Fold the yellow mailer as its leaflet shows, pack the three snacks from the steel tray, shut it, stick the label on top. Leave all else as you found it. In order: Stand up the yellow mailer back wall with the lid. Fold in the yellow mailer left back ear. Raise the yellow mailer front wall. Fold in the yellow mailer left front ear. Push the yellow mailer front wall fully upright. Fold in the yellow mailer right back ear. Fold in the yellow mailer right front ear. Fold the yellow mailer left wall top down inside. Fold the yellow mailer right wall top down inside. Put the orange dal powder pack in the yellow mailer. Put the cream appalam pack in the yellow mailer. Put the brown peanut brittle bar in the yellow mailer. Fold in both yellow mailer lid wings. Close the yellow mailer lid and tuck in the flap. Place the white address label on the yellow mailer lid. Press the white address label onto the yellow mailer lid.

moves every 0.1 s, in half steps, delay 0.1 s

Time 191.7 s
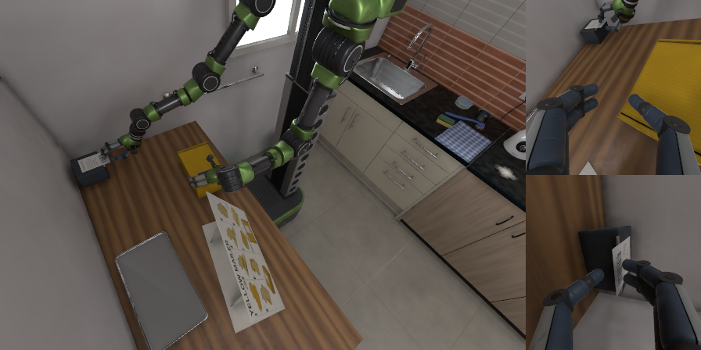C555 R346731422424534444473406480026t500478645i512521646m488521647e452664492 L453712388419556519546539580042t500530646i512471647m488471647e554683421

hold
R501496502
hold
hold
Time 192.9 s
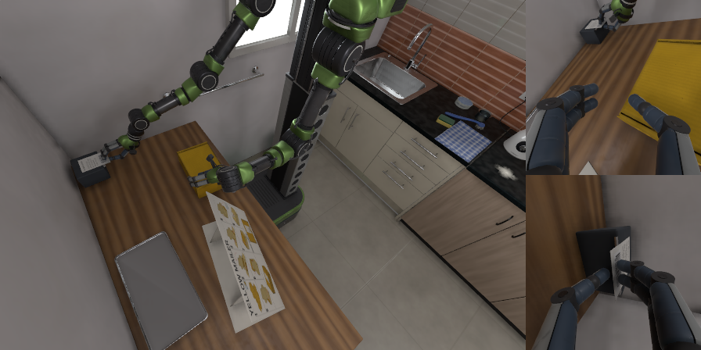C555 R346731421424534445473406480008t500487645i512512647m488512647e452663491 L453712388419556519546539580042t500530646i512471647m488471647e554683421

Rt500505500i500499500m500499500
Rt500505500i500501500
R504494502t500501500i500498500m500497499
R500468500t500502498i500495498m500494498
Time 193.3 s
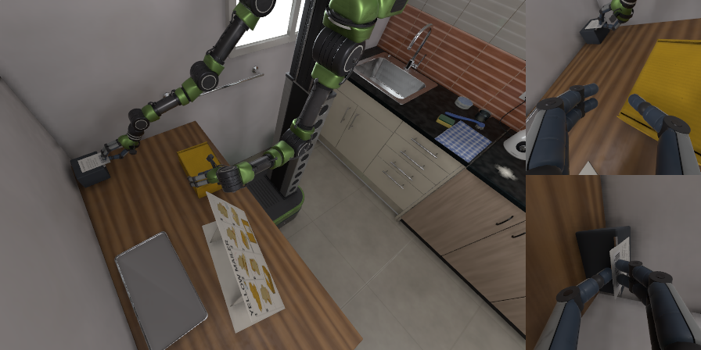C555 R346731421424534445473406480002t500493645i512512647m488512647e452663491 L453712388419556519546539580042t500530646i512471647m488471647e554683421

R500438500t500505497i500492497m500491497
R500414500t500507496i500493497m500492497
R504406502
R505402503
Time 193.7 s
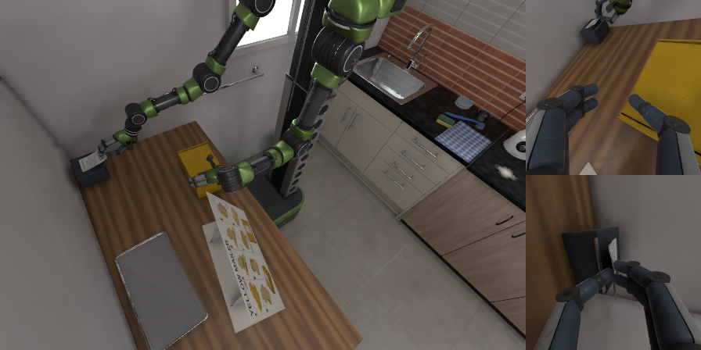C555 R345721421424534445472406480000t500493644i512508646m488507646e454665493 L453712388419556519546539580042t500530646i512471647m488471647e554683421

R511408504i500494498
R551434513500502500500
R595464524
R633486533i500495498
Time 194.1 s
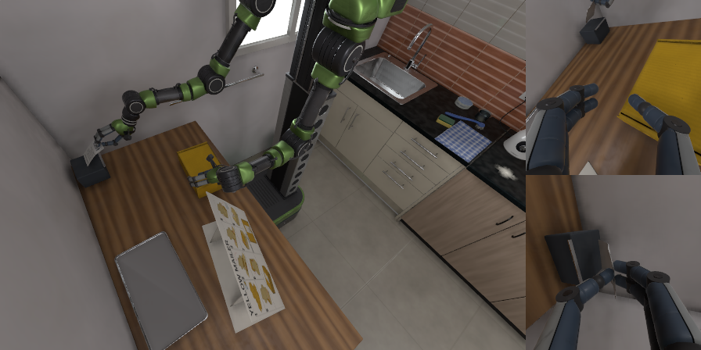C555 R350707422424535445472406479000t500493644i512507646m488507646e458669495 L453712388419556519546539580042t500530646i512471647m488471647e554683421

R647492537498502501500
R649494537
R647496537
R645496536
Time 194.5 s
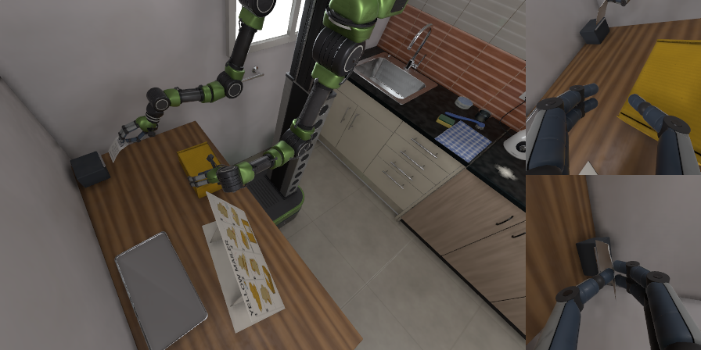C555 R374706428423535446472406480000t500493644i512507646m488507646e478680505 L453711388419556519546539580042t500530646i512471647m488471647e554683421

R645496536498502501500
R647496537
R648494536
R647496531500502500500
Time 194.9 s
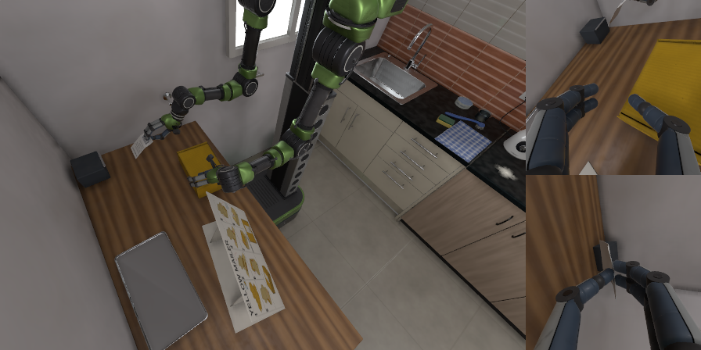C555 R398705434423534447472406481000t500493644i512507646m488507646e497685518 L453712388419556519546539580042t500530646i512471647m488471647e554683421

R648498523
R646502504500502500500
R646506484500502500500
R642510464500504500500
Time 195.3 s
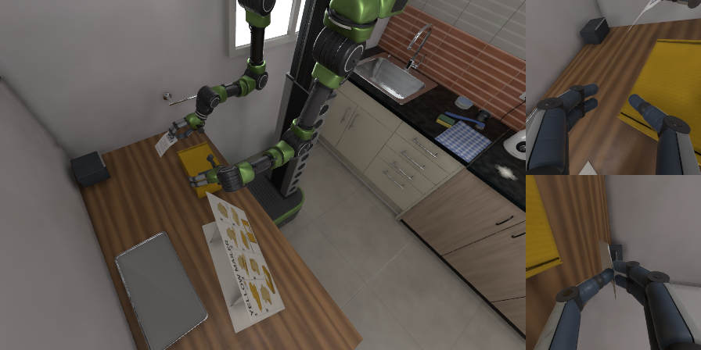C555 R424705437422535448471406481000t500493644i512507646m488507646e509685532 L453712388419556519546539580042t500530646i512471647m488471647e554683421

R640512451
R637514445498504501500
R630514445
R594510461
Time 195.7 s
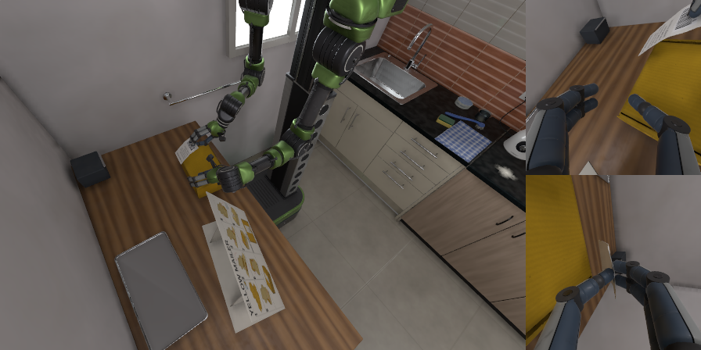C555 R447707430420534450471406482000t500493644i512507646m488507646e507684538 L453712388419556519546539580042t500530646i512471647m488471647e553683421

hold
hold
hold
hold
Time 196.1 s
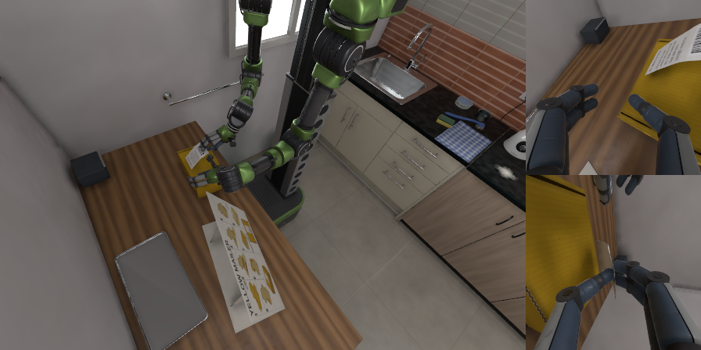C555 R456708426420534450472406482000t500493644i512507646m488507646e504684536 L453712388419556519546539580042t500530646i512471647m488471647e553683421

R501512502
R503524500 L498500507
R503534500502500499500 L479510535
R504534502502500496500 L458520566
